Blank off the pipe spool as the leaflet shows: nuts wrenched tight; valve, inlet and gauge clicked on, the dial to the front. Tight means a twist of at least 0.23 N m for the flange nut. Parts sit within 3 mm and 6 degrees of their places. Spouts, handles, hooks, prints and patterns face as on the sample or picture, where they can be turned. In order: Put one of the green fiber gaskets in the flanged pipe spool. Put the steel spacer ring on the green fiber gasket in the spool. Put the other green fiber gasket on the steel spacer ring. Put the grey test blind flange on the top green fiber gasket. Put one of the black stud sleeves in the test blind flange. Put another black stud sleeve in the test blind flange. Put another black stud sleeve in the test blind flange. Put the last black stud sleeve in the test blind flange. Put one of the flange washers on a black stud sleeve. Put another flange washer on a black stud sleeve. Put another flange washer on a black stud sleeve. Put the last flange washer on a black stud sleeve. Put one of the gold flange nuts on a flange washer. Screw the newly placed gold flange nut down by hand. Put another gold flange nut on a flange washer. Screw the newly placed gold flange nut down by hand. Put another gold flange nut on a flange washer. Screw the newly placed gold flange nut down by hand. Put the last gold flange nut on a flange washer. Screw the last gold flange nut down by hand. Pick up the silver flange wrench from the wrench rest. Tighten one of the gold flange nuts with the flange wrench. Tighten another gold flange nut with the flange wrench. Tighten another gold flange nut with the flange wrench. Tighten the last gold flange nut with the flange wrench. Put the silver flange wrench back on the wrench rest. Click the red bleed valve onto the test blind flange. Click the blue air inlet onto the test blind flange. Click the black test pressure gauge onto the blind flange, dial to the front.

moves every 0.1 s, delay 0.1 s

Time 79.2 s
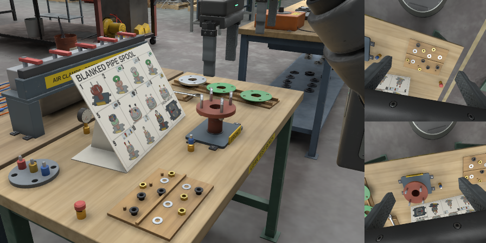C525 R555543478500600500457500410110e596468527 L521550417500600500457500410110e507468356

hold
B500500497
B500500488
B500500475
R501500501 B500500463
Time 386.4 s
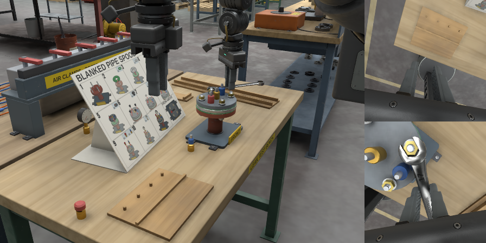C525 R542602533500600500467500595017e584506569 L490560409500600500535500594024e497474350

R513499513499494500500
R508499515500490500500
R499499520500482500500
R490500523500475500500
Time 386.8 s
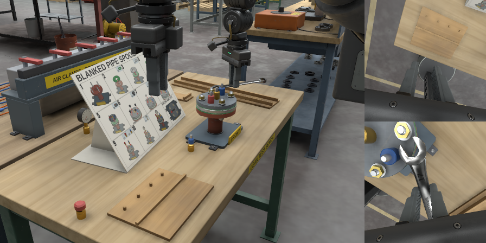C525 R547602538500600500459500591017e589506572 L491560409500600500535500594024e497474350

R483499521500471500500e497492497
R480499516501469500500
R478499513500469500500
R478500510500469500500
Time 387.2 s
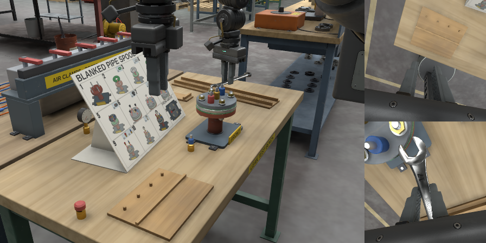C525 R541602547501600500427500568017e588503571 L491560409500600500535500594024e497474350

R478499510500470500500
R479499509500472500500
R481499507500476500500
R486500505501482500500
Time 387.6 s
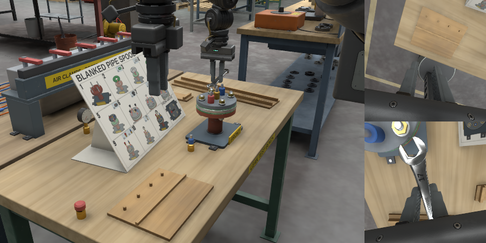C525 R532602550501600500405501532017e582502567 L491560409500600500535500594024e497474350

R493499498501490501500
R499499491500497501500
R501499486
R502499485
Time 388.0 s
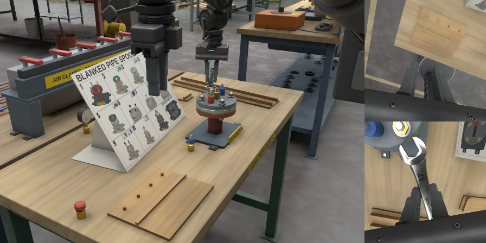C525 R528602550500600500401500516017e579502564 L490560409500600500535500594024e497474350

R501499490
R501500493
hold
hold
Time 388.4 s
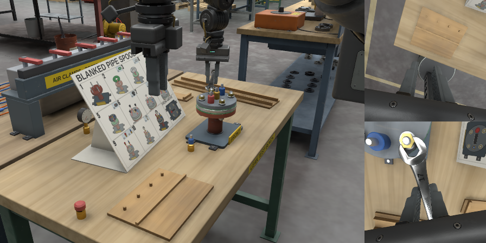C525 R528602546500600500401500517017e578502564 L490560409500600500535500594024e497474350

hold
R502499496
R503499491500500499500
R506499491500506499500
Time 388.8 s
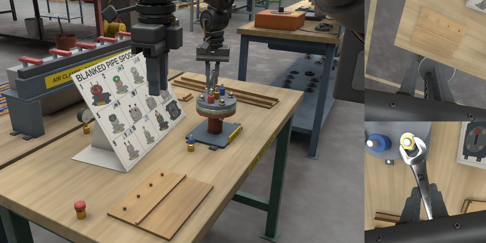C525 R528602545500600500401500517017e578502564 L491560409500600500535500594024e497474350

R510499495500513500500
R512499497500517500500
R513500497500519500500
R513500496500519499500
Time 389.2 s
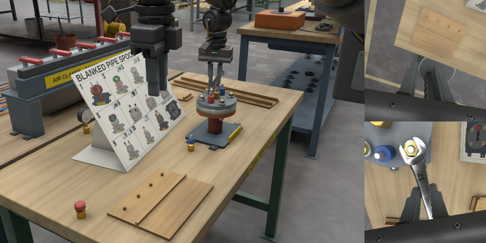C525 R531602543500600500405500531018e580503565 L490560409500600500535500594024e497474350

R513500495500520499500
R513500494500520499500
R512500494499518499500
R509500495499512499500
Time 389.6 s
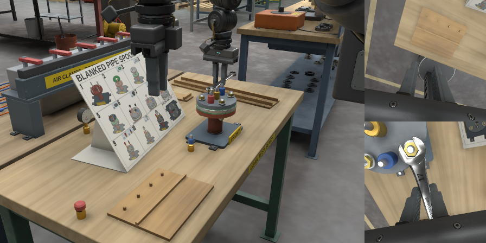C525 R534602541500600501416500555018e582504567 L490560409500600500535500594024e497474350

hold
hold
hold
R502500500500498499500
